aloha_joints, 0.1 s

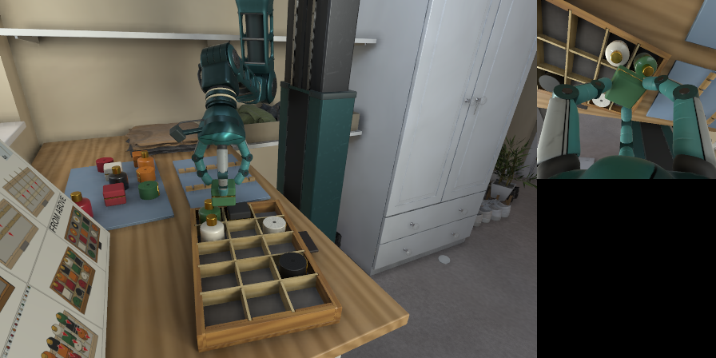R joints -49 -19 134 15 -78 157, 217 195 897, 1 -1 -100, -29 -96 1, 53, tips 0 -33 152, 31 18 152, -31 18 152. Torso joints 749. Base. Camera 382 768 1179, -39 -82 -42, -91 42 3
[-0.849, -0.334, 2.340, 0.264, -1.368, 2.744, 0.36, 0.000, -0.033, 0.152, 0.031, 0.018, 0.152, -0.031, 0.018, 0.152, 0.749, 0.000, 0.000, 0.000]

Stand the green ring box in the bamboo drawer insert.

[-1.014, -0.317, 2.259, 0.238, -1.286, 2.791, 0.26, 0.000, -0.025, 0.149, 0.017, 0.010, 0.148, -0.017, 0.009, 0.148, 0.749, 0.000, 0.000, 0.000]
